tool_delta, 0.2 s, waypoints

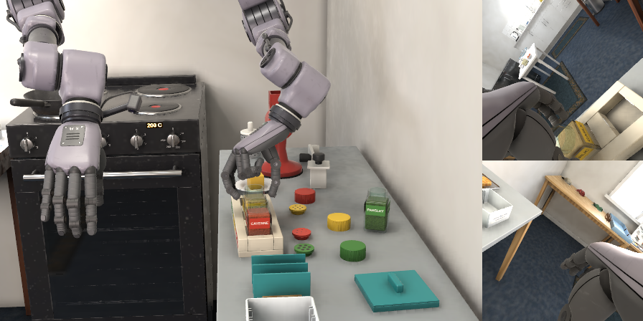R -238 369 940, 0 100 0, 3 0 -100, 96, tips 15 -12 123, 26 105 124, 5 106 125, -16 106 122, -40 102 103. L 14 430 1186, 1 97 -25, 100 1 7, 54, tips 15 -12 124, 24 -82 125, 5 -81 125, -11 -40 65, -27 -38 59. Base. Camera 1352, -1 30 96, 100 2 0

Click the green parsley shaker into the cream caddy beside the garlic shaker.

R500500500 L488510458498500500499t500500500i500500500m500500500r500500501l500500500 B500500500
